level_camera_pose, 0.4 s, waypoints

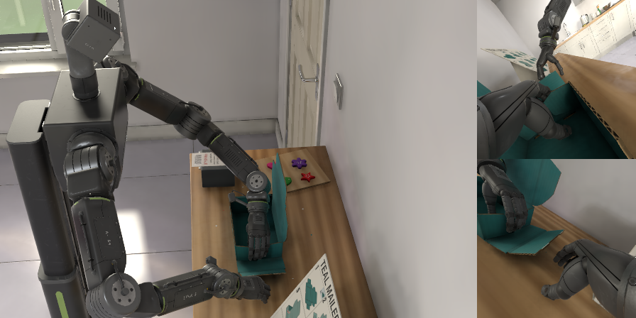R 5 1368 1191, -2 95 32, 96 -7 26, 46, tips 13 10 104, 17 69 105, 4 69 105, -10 69 102, -23 71 92. L 10 1371 1356, -14 94 -30, -11 29 95, 44, tips 13 -11 105, 17 -69 106, 3 -66 105, -11 -67 102, -23 -68 92. Base. Camera 1397, -1 60 80, 100 2 0
R501842548498595532596493526046t500500500i500500500m500500500r500500500l500500500 L502843589486594470489529595044t500500500i500500500m500500500r500500500l500500500 B500500500

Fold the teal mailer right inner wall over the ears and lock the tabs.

R501842548498595531596493526046r500501500l500501500 L502844591488593465485534593029t500498500i500503500m500501500l500500499
